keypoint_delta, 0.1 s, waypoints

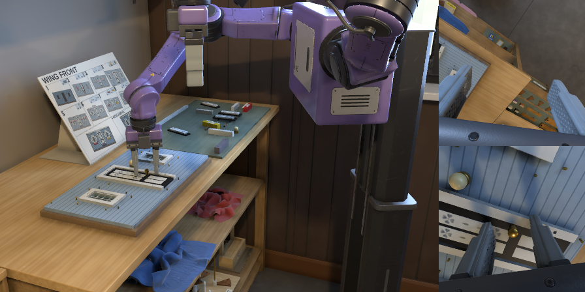R -206 551 1211, 0 100 0, 99 0 15, 44. L -48 204 880, 0 100 0, 6 0 -100, 94. Base. Camera 600, 0 37 93, 100 1 0

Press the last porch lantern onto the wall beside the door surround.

R505482506496500500505500501 L500500500 B500500500
